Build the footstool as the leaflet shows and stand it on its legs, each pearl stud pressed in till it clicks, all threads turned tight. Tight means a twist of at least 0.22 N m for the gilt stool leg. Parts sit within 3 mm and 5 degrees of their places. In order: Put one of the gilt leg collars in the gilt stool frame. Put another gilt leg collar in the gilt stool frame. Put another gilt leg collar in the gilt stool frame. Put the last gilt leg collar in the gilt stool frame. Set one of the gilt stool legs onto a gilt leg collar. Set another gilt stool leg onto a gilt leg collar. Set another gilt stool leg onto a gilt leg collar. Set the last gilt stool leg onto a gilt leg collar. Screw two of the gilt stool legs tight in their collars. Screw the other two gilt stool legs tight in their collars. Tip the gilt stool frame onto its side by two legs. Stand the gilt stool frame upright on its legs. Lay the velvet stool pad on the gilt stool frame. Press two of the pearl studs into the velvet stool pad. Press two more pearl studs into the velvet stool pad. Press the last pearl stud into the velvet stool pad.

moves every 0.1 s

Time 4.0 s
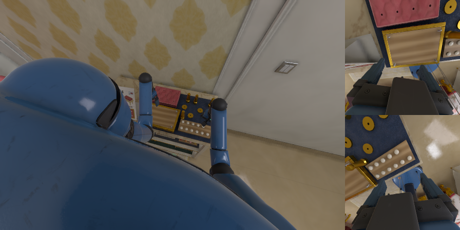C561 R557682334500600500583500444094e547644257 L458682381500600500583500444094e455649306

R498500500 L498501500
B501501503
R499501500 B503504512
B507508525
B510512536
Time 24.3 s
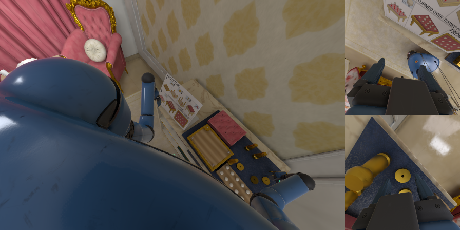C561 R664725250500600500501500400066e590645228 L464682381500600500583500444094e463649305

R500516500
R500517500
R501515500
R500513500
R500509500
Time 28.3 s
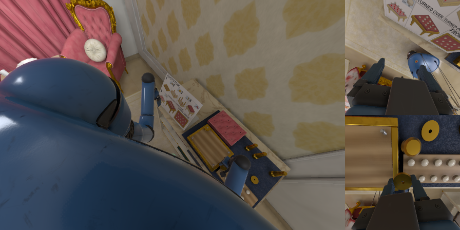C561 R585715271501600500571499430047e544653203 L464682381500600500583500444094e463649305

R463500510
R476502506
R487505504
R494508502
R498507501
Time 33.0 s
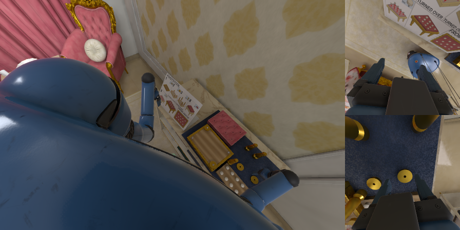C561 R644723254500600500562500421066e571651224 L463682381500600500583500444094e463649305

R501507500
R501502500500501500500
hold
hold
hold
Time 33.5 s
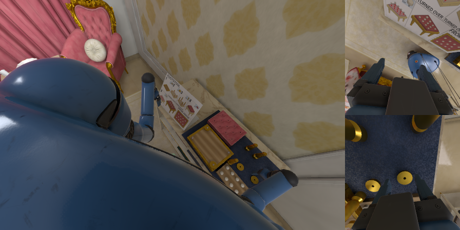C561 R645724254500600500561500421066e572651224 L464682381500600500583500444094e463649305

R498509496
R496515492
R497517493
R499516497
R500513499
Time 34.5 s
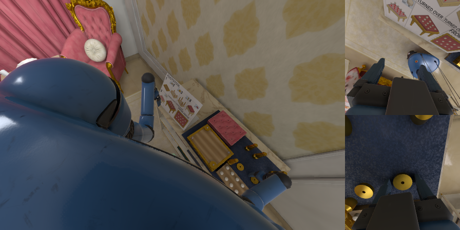C561 R644733251500600500561500421066e573651224 L464682381500600500583500444094e463649305

hold
hold
hold
hold
hold
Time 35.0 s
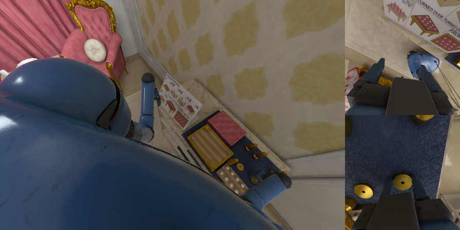C561 R644733251500600500562500421048e573651224 L464682381500600500583500444094e463649305

hold
hold
R496493511500495500500
R492484525500488500500
R487480541500479500500
R481479553500473500500
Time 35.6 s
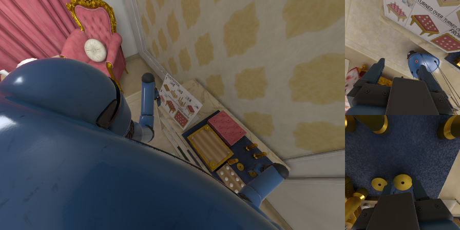C561 R639726265500600500579499438048e571651226 L464682381500600500583500444094e463649305

R474478555500470500500
R467477552501468501500
R459477545501468501500
R452478538501469500500
R449481531500470500500
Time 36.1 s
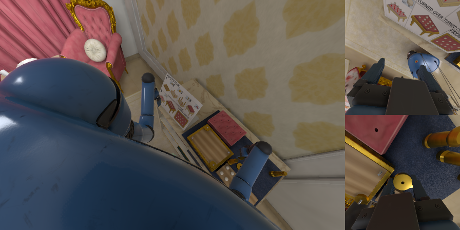C561 R618713290501600500600499493048e565652230 L464682381500600500583500444094e463649305

R451487525500473501500
R466501516500483501500
R482514508500493501500
R494517504
R499513501
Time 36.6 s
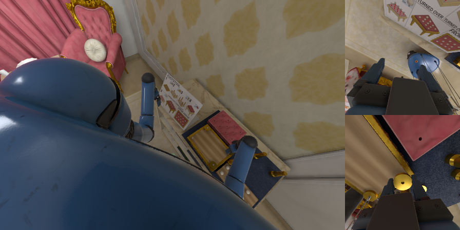C561 R605716296500600500599500514048e561652229 L464682381500600500583500444094e463649305

R500507500
hold
hold
R500501500
hold
hold
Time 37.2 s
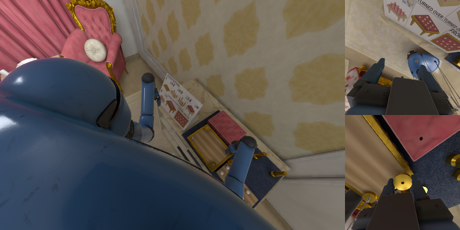C561 R605717296500600500599500514048e561652230 L464682381500600500583500444094e463649305

hold
R500502500
R500504500
R500506500
R500507500
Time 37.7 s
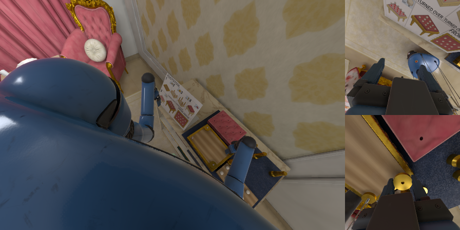C561 R605718296500600500599500514048e561652230 L464682381500600500583500444094e463649305

R500507500
R500507500
R500506500
R500506500
R500507500
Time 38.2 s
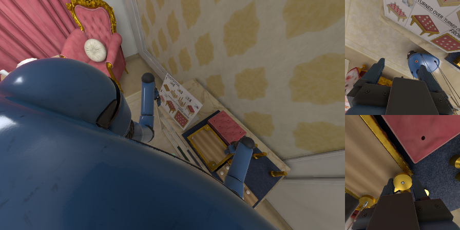C561 R605721296500600500599500514048e561652230 L464682381500600500583500444094e463649305

R500507500
R500506500
R500506499
R500507499500500500515
R500505500
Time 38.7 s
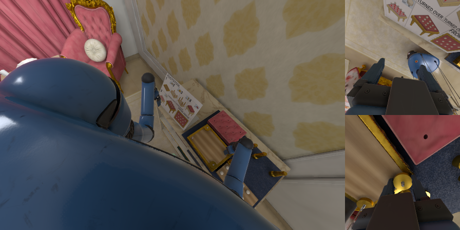C561 R605724296500600500599500514048e561652230 L464682381500600500583500444094e463649305

hold
hold
hold
hold
R502492497500501500500
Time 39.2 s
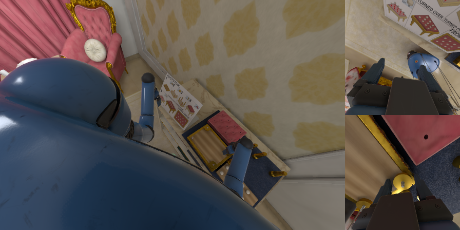C561 R605724296500600500599500514063e561652231 L464682381500600500583500444094e463649305

R504482495500505500504
R508482491500522500500
R511487487500539500500
R512492485500547500500
R513495483500548500500
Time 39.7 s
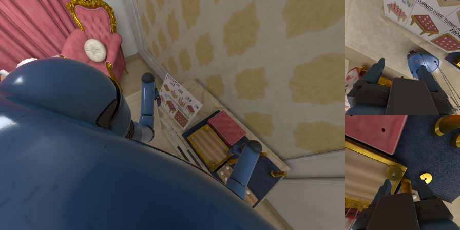C561 R610716290500600500590500456067e561653227 L464682381500600500583500444094e463649305

R514498482500548500500
R515501482500546500500
R516501482500538500500
R517502480500528500500
R520508475500515500500
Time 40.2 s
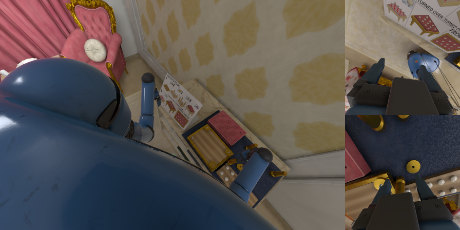C561 R619716279500600501540501408067e561653224 L464682381500600500583500444094e463649305

R521514473
R515517481
R507517492
R502514498
R500511500
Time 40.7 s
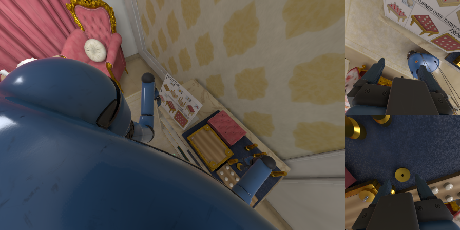C561 R624724272500600501539501408067e562653224 L464682381500600500583500444094e463649305

R500507500
hold
hold
hold
hold
R500509500
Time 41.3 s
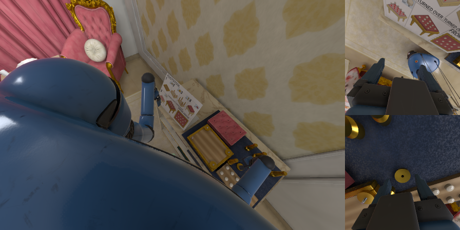C561 R625725272500600500539501408067e562653224 L464682381500600500583500444094e463649305

R500516500
R500517500
R500514500
R500512500
R500509500
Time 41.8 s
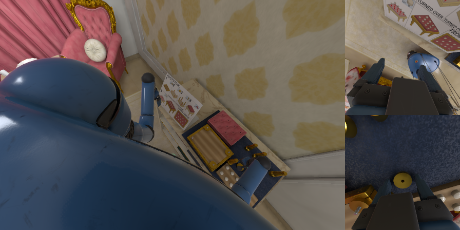C561 R625732272500600500539500408067e564653225 L464682381500600500583500444094e463649305

R500505500
hold
hold
R500501500500500500475
hold
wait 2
